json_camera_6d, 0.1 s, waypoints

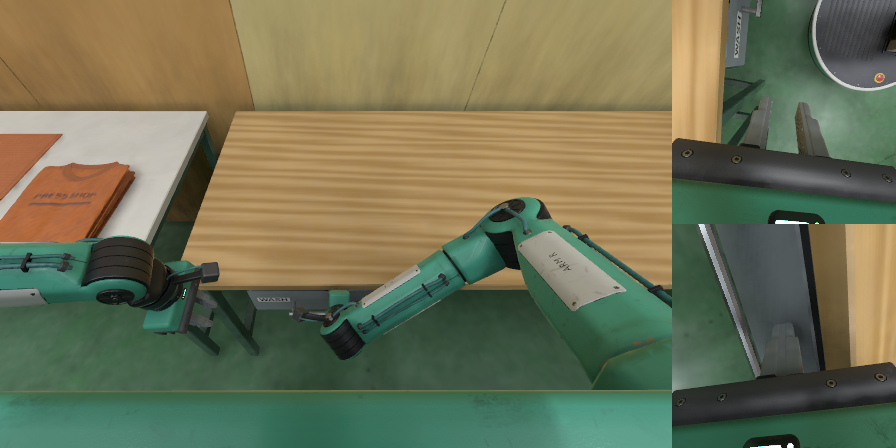R -3 204 794, -9 -8 99, 3 -100 -8, 0. L -249 173 571, 20 53 82, 1 84 -54, 25. Base. Head 0 52. Camera 1487, 0 -61 -79
{"right": {"position": [-0.003, 0.204, 0.794], "rotation": [-0.996, -0.026, -0.087, 0.033, -0.997, -0.075], "gripper": 0.000}, "left": {"position": [-0.249, 0.173, 0.571], "rotation": [0.980, -0.115, -0.165, 0.007, 0.839, -0.544], "gripper": 0.025}, "base": [0.000, 0.000, 0.000], "head": [-0.001, 0.907]}

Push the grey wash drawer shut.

{"right": {"position": [0.001, 0.192, 0.799], "rotation": [-0.997, -0.031, -0.071, 0.038, -0.994, -0.101], "gripper": 0.000}, "left": {"position": [-0.249, 0.172, 0.572], "rotation": [0.980, -0.108, -0.166, -0.002, 0.834, -0.551], "gripper": 0.025}, "base": [-0.001, 0.000, 0.000], "head": [-0.003, 0.907]}
